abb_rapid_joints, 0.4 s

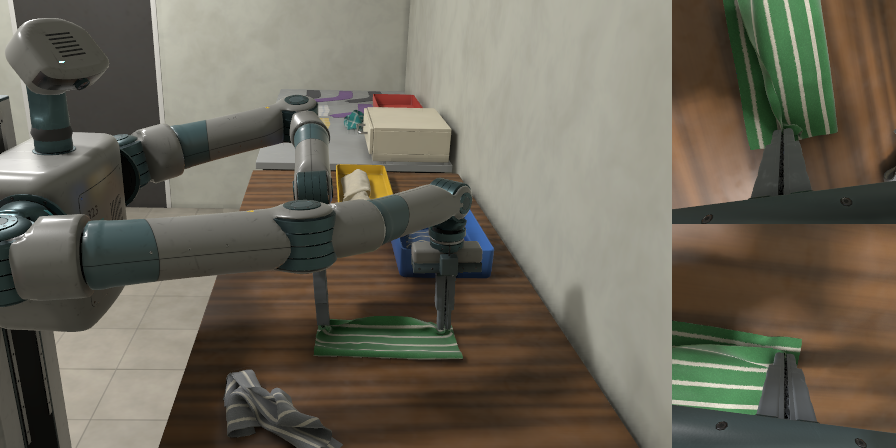R joints 92 -9 -96 39 -87 87 -43, 757 83 25, 5 -2 -100, 100 2 5, 2. L joints 101 39 -105 125 -94 59 87, 516 72 28, 11 -33 -94, -2 -94 33, 2. Torso joints 568. Base. Camera 567 -1032 676, -3 93 -37, 100 4 2
T_ROB_R: MoveAbsJ [92.3,-9.2,-96.0,38.5,-86.8,86.6,-43.5], vmax, fine, tool0;
T_ROB_R: g_MoveTo 1.8;
T_ROB_L: MoveAbsJ [100.5,38.6,-105.0,124.7,-93.7,58.5,87.0], vmax, fine, tool0;
T_ROB_L: g_MoveTo 2.1;
Set_torso [567.8];
Set_base [0.0,0.0,0.0];

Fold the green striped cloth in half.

T_ROB_R: MoveAbsJ [91.6,-8.9,-95.7,39.3,-86.9,85.1,-42.8], vmax, fine, tool0;
T_ROB_R: g_MoveTo 0.0;
T_ROB_L: MoveAbsJ [99.7,39.8,-105.3,125.0,-94.3,57.9,86.2], vmax, fine, tool0;
T_ROB_L: g_MoveTo 0.0;
